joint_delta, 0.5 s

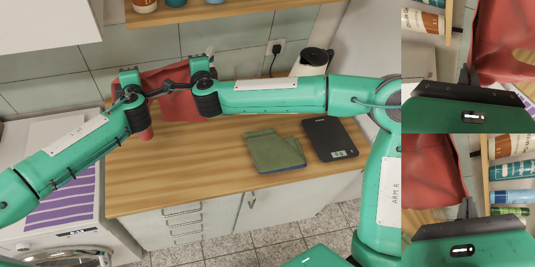R joints 140 12 -125 95 -120 60 -169, 727 -28 1324, 95 -7 -29, 29 -3 96, 3. L joints 139 32 -124 103 53 -49 -2, 734 150 1318, 95 -6 -31, -31 2 -95, 4. Torso joints 627. Base. Camera 118 116 1871, 54 -14 -83, -28 -96 -2

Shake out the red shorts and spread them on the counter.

R498482509478531507480497 L488524520493518503458496 T502 B499500500
